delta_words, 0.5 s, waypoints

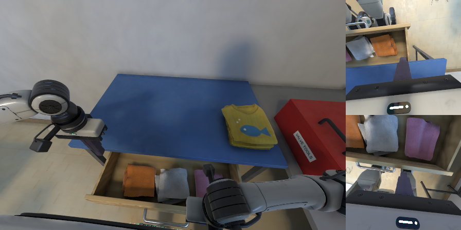R 97 545 25, -1 100 -7, 99 0 -10, 0. L -266 450 219, 0 100 0, -100 0 7, 0. Base. Head 6 49. Camera 1318, 0 75 66, 100 0 0

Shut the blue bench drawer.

R right 3 down 32 near 6 tipaway 2 L right 0 B500500500 E499500
